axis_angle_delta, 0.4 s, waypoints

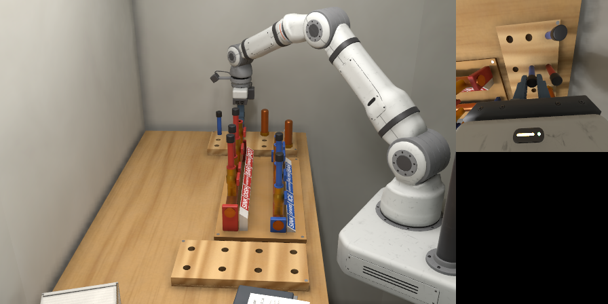R 696 -151 102, 1 0 -100, 54 -84 0, 19. Base. Camera -246 1136 749, 55 -71 -43, -80 -61 -2

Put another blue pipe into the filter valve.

position: -0.8 0.5 7.0; rotation: 0.81 0.57 -0.13 0.1; gripper: 0.0
base: 0.0 0.0 0.0
